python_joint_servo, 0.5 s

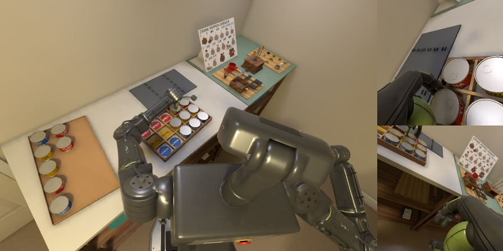R joints -48 49 64 134 88 -73 -15, 276 -399 145, 7 5 -100, 92 38 8, 28, tips 15 25 124, 24 68 125, 6 69 125, -10 40 66, -22 39 59. L joints 62 20 -63 72 34 -70 47, 638 103 46, -1 1 -100, -100 1 1, 59, tips 15 -8 124, 24 -83 125, 6 -82 125, -10 -43 56, -22 -42 51. Torso joints 458. Base. Camera -90 165 851, 59 -14 -80, -7 -99 12
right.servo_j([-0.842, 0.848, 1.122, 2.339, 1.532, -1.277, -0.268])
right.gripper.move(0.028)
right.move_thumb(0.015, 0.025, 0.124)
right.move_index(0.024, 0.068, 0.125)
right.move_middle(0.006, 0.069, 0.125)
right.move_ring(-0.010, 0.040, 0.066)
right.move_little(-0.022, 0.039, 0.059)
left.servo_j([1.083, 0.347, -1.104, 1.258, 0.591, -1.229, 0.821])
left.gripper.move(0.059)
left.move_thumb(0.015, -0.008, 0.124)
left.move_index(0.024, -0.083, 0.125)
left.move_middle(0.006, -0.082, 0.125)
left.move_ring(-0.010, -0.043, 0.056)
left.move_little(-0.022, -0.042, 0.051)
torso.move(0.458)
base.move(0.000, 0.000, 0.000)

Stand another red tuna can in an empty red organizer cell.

right.servo_j([-0.842, 0.849, 1.120, 2.338, 1.531, -1.277, -0.268])
right.move_index(0.024, 0.069, 0.125)
right.move_ring(-0.010, 0.040, 0.065)
left.servo_j([1.082, 0.345, -1.105, 1.254, 0.591, -1.227, 0.820])
left.gripper.move(0.070)
left.move_thumb(0.015, 0.000, 0.124)
left.move_index(0.024, -0.091, 0.125)
left.move_middle(0.006, -0.090, 0.125)
